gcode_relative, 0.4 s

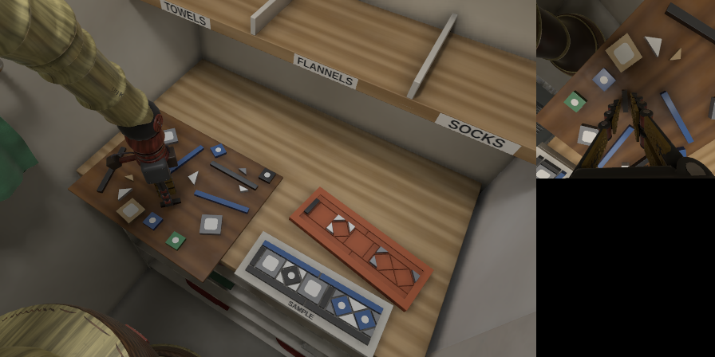R 486 153 49, 0 0 -100, 67 74 0, 21. Base. Camera 193 -290 845, 49 27 -83, 52 -85 3

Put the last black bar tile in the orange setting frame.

G91 G1 X0.4 Y-2.1 Z-9.6
